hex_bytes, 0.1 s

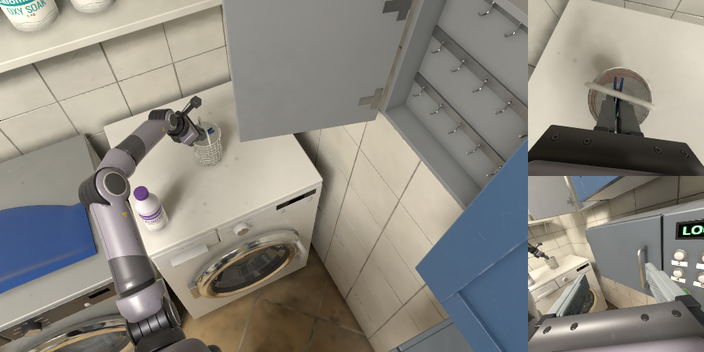R 220 872 -234, 34 7 94, 94 5 -34, 94. L -220 1013 794, 34 84 43, 58 17 -79, 10. Camera 1136, -2 85 53, 100 2 0

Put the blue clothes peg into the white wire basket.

8008008008008008000007F380C8338027AE7FFFEF
